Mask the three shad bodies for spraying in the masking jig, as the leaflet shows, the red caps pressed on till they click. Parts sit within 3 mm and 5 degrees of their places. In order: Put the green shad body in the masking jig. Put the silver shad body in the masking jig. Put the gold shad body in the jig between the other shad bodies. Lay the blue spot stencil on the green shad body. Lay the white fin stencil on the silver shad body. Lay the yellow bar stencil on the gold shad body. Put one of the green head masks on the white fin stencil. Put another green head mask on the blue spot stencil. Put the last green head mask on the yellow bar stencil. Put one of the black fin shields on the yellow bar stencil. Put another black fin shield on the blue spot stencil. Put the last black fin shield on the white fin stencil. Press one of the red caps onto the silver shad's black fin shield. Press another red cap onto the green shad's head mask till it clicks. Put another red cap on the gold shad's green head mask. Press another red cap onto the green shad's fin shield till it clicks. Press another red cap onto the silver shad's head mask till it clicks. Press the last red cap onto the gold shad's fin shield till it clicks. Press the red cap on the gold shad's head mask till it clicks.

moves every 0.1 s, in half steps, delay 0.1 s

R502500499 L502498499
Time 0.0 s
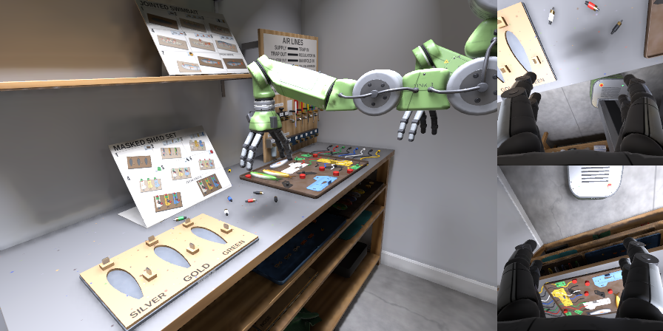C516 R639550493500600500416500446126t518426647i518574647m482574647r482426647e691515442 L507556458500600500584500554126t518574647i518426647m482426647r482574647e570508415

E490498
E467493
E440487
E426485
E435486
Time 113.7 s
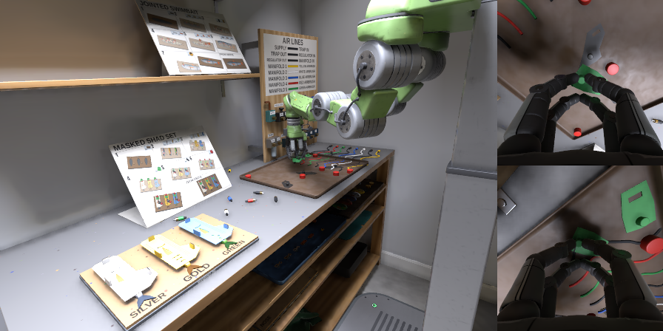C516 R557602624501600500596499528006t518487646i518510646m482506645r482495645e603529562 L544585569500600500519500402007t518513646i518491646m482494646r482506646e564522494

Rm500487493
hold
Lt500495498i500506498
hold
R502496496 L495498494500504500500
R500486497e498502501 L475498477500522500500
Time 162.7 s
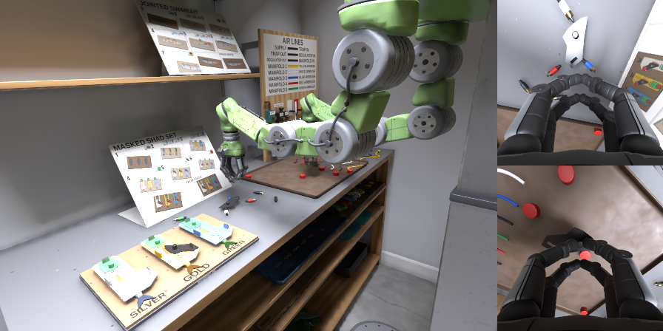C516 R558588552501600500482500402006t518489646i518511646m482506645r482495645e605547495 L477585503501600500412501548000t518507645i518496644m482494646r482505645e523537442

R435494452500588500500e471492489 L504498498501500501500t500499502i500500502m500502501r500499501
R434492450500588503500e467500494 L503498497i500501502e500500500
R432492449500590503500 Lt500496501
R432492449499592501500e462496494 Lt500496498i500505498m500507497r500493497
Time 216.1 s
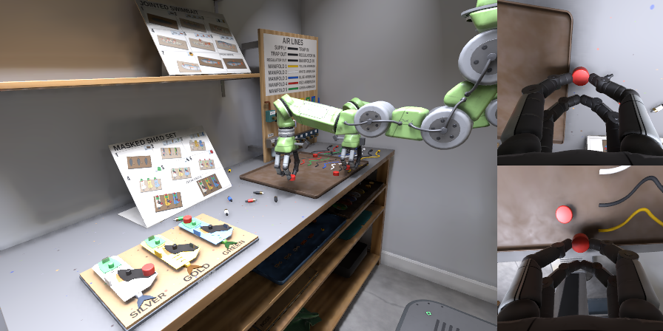C516 R603593549500600501571500570020t519483646i518519646m482506642r482494642e669542510 L526585504500600500441500419021t518519646i518482646m482495642r482507642e586529456

R427482418499562498500 L475498471
R425486416500564500500
R427486415500564503500
R428486417500564503500
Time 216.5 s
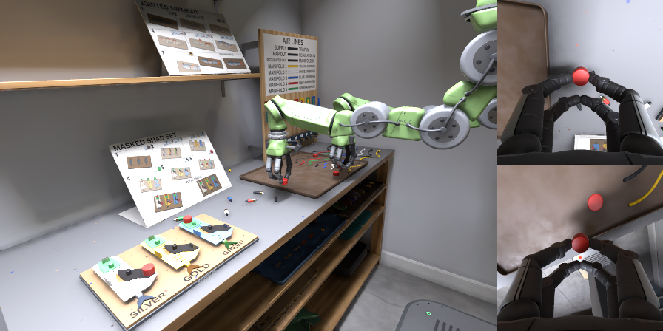C516 R588589533501600501593499536020t519483646i518519646m482506642r482494642e659541507 L519585498500600500441500419021t518519646i518482646m482495642r482507642e583529453

R427486418498562501500 L504498499500502500500
R428486419498562501500
R437488430500554503500
R452490444500544503500
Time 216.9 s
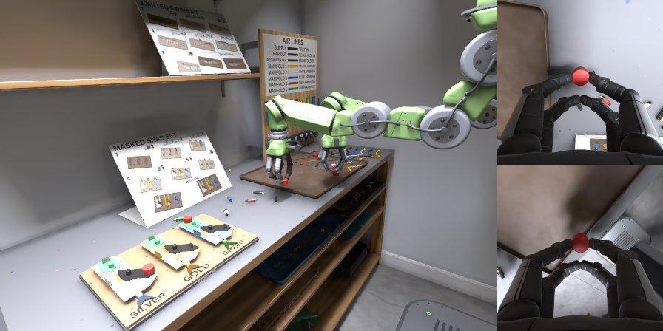C516 R573586516501600500600499492020t519483646i518519646m482506642r482494642e647539503 L520585498500600500441500420021t518519646i518482646m482495642r482507642e583529453

R473494468500524503500
hold
R503498500498502501500
hold
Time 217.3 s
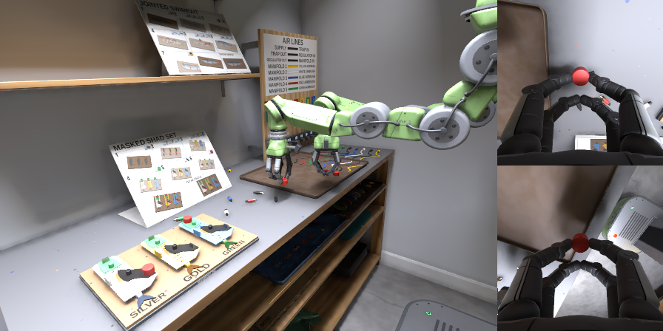C516 R565585508500600501596500472020t519483646i518519646m482506642r482494642e641538500 L519585498500600500441500420021t518519646i518482646m482495642r482507642e583529453

hold
R503500500
hold
hold
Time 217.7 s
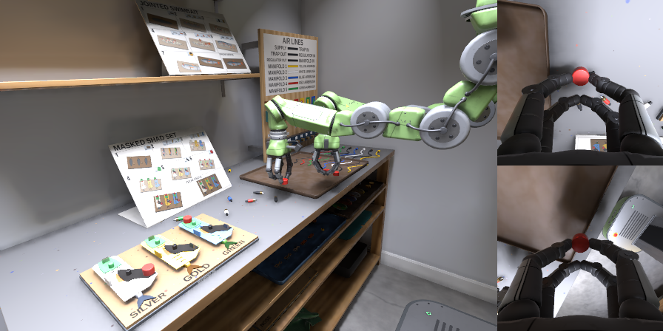C516 R565585508500600500596500471020t519483646i518519646m482506642r482494642e641538500 L520585498500600500441500420021t518519646i518482646m482495642r482507642e583529453

R504500502 L504496502
hold
hold
hold
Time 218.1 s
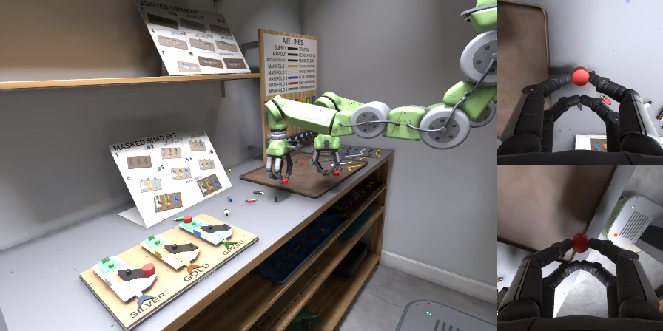C516 R566585509500600500596500471020t519483646i518519646m482506642r482494642e641539500 L520585498500600500441500420021t518519646i518482646m482495642r482507642e583529453

hold
B502504500
B505511502
B508520503
R497500497 L497502497 B511528504
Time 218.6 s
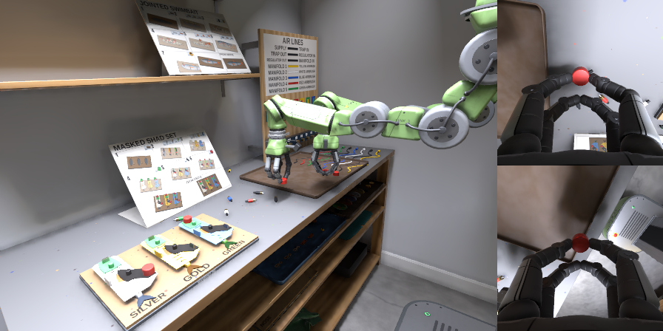C516 R563585508500600500596500472020t519483646i518519646m482506642r482494642e639539499 L518585497500600500441500419021t518519646i518482646m482495642r482507642e581529452

B515536505
B518543507
B521549508
B522554508
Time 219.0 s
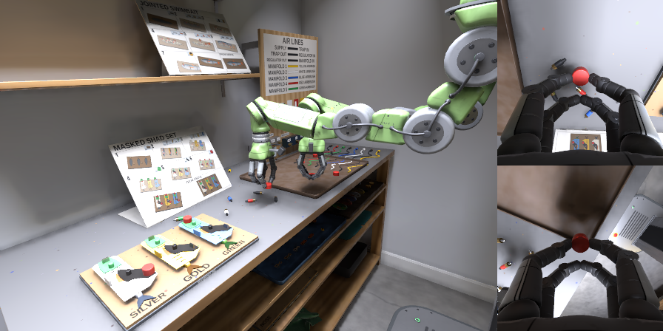C516 R547585498500600500596500473020t519483646i518519646m482506642r482494642e625539492 L501585486500600500442500418021t518519646i518482646m482495642r482507642e567529444

B524558509
B525561509
B527563510
B527565510
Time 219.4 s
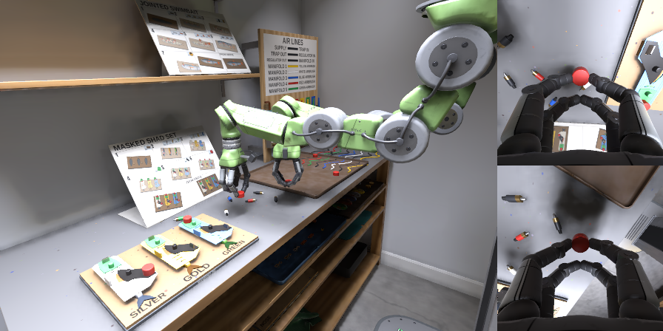C516 R522585482500600500597500476020t519483646i518519646m482506642r482494642e601539479 L477585470500600500444500417021t518519646i518482646m482495642r482507642e545529430

B527565510
B526564509
B525560509
B524557509
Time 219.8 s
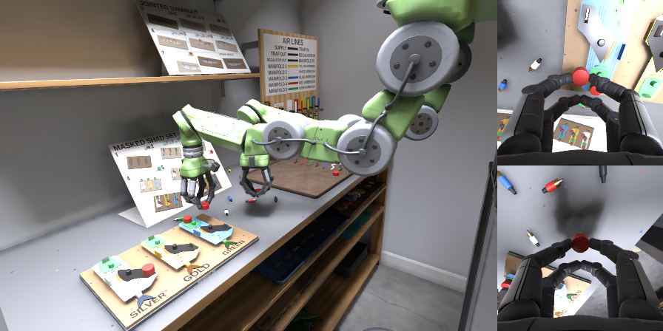C516 R495586465500600500598500478020t519483646i518519646m482506642r482494642e574539463 L450585450501600500447501415021t518519646i518482646m482495642r482507642e519529413

B522553509
B520548507
B517541506
B514534505
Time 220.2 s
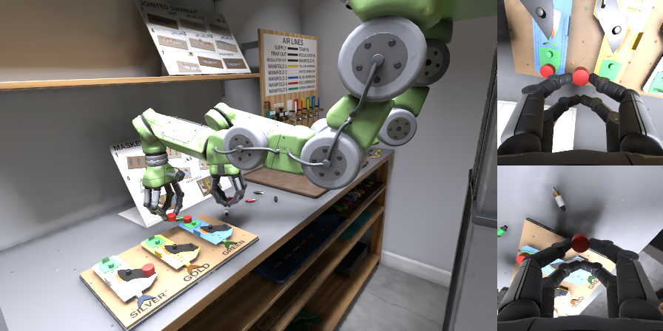C516 R474585450500600500598500481020t519483646i518519646m482506642r482494642e552539450 L429585435501600500449501414021t518519646i518482646m482495642r482507642e499529398

B511527504
B508519503
B504510502
hold
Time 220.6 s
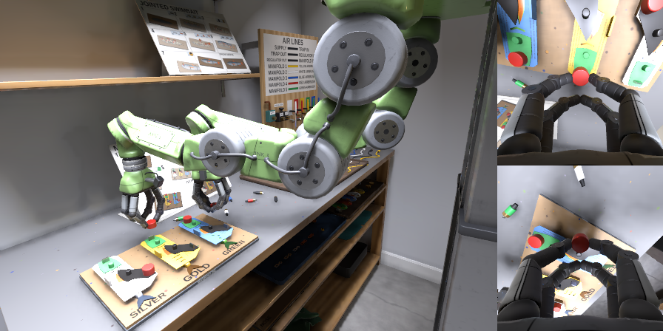C516 R464585443500600500598500482020t519483646i518519646m482506642r482494642e541539443 L419585427501600500450501414021t518519646i518482646m482495642r482507642e488529390

hold
hold
hold
hold
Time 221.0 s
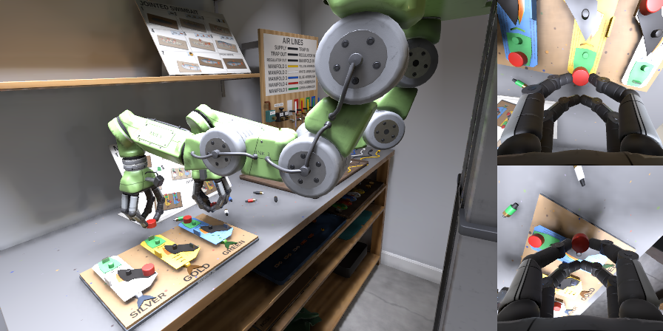C516 R464585443500600500598500482020t519483646i518519646m482506642r482494642e540539442 L420585427500600500450500414021t518519646i518482646m482495642r482507642e487529390

R515500480500510500500 L493520500
R532502461500520500500 L488534501
R540510456500522500500 L496526501
R537516458500520500500 L500508500
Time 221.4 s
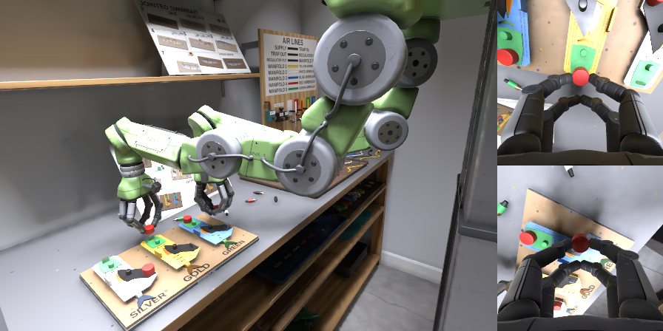C516 R468586438500600500596500473020t519483646i518519646m482506642r482494642e542540440 L418590427501600500450500414021t518519646i518482646m482495642r482507642e486530390

R525524473500514500500
R513526486500508500500 L503498501
R505518497 L503498501
hold
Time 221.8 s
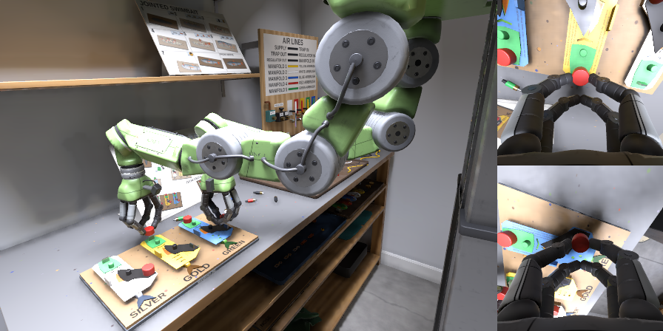C516 R472591433500600500594500465020t519483646i518519646m482506642r482494642e547545438 L418590427500600500450500414021t518519646i518482646m482495642r482507642e485530390

hold
hold
hold
hold
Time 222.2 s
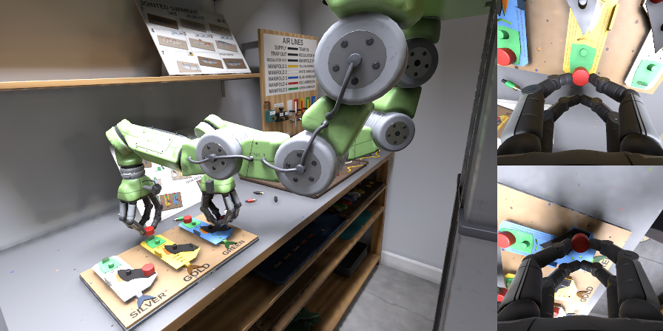C516 R472591433500600500594500465020t519483646i518519646m482506642r482494642e547546438 L418590427500600500450500414021t518519646i518482646m482495642r482507642e486531390

L503498501500502500500
hold
hold
R503486501 L506486501
R506480501 L506480501
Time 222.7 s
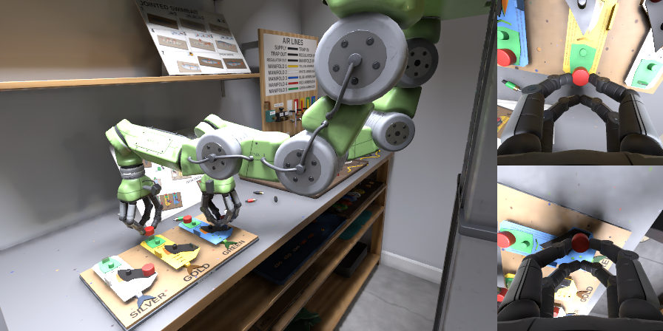C516 R472591433500600500594500465020t519483646i518519646m482506642r482494642e547546438 L418590427501600500449500414021t518519646i518482646m482495642r482507642e485531390

R506492501 L504492502498498501500
R506514501 L504514502
R503522501 L504520502500500500500
R501518502 L503516501
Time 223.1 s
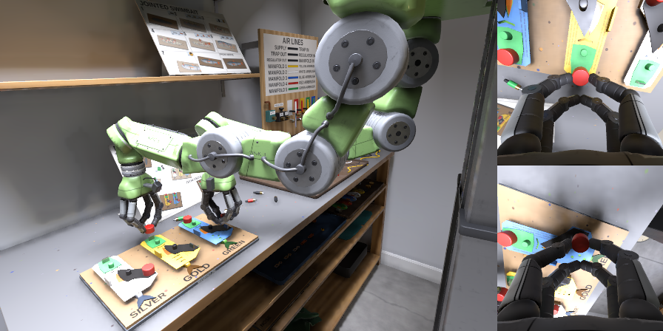C516 R472590433500600500594500465020t519483646i518519646m482506642r482494642e547546438 L418590428500600499450500414021t518519646i518482646m482495642r482507642e486530390

R503512501 L502512499
R503508501500500500500 L503510498
R503508501 L504508499
R503510501 L503508501
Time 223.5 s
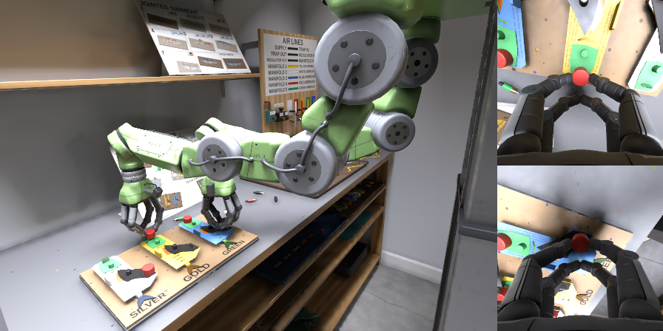C516 R472594433500600500594500465020t519483646i518519646m482506642r482494642e547547438 L418593427500600500449500414021t518519646i518482646m482495642r482507642e486532390

R503510501 L503510501
R502508499 L501508502
R502504499 L503506501
L503500501
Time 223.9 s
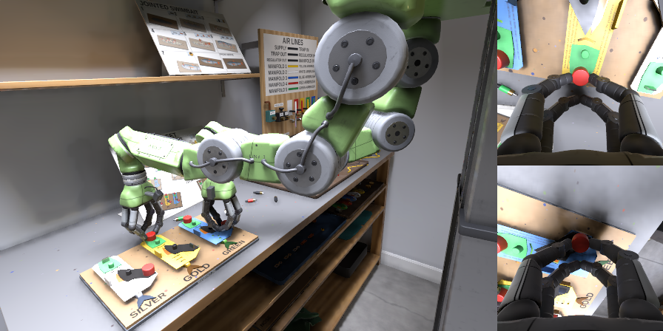C516 R472596433500600500594500465020t519483646i518519646m482506642r482494642e548548438 L418595428500600500449500414021t518519646i518482646m482495642r482507642e486533390

Li500520492
hold
R502502499 L502500499t500483493i500523490m500510495r500490495
R502506499 L502504499t500479491i500529486m500515492r500484492
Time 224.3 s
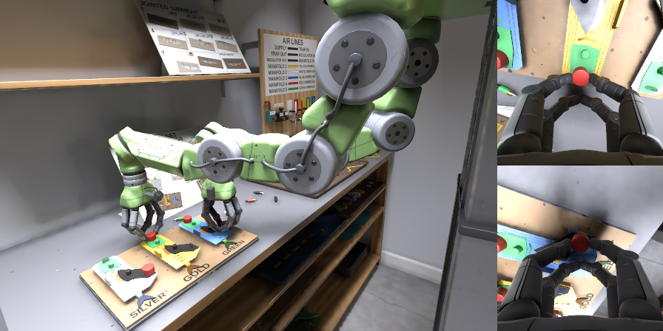C516 R472596433500600500594500465020t519483646i518519646m482506642r482494642e548548438 L418595428500600500449500414021t518519646i518482646m482495642r482507642e486533390

R502510499 L502510499i500530485m500516491
R503512501 L503514501t500479491r500484492
R503514501 L503514501i500530486
R502514499 L500508500
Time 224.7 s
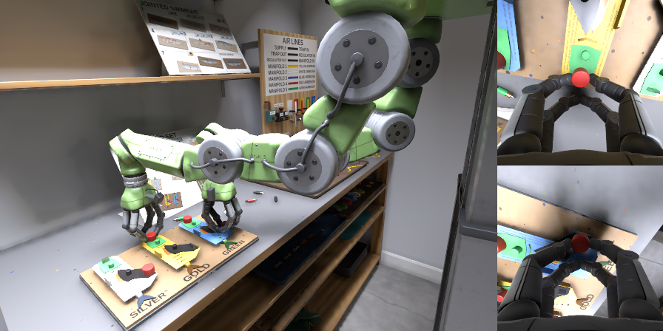C516 R472597433500600500594500465019t519483646i518519646m482506642r482494642e547548438 L418597428500600500449500414019t518518646i518483645m482495642r482506642e485533390

Ri500478491m500493497r500507497
R502508499 L502502499i500528487m500515492
R502502499 L502496499
R502498499 L502492499
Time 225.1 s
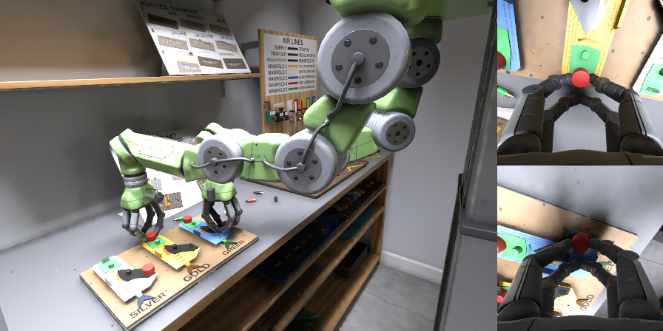C516 R472597433500600501594500465019t519484646i518519646m482506642r482494642e547548438 L418596428500600500449500414019t518518646i518483645m482495642r482506642e485533391

R503494498 L503490501
R503492498 L503490501
Lt500480492i500527488m500514493r500486493
hold
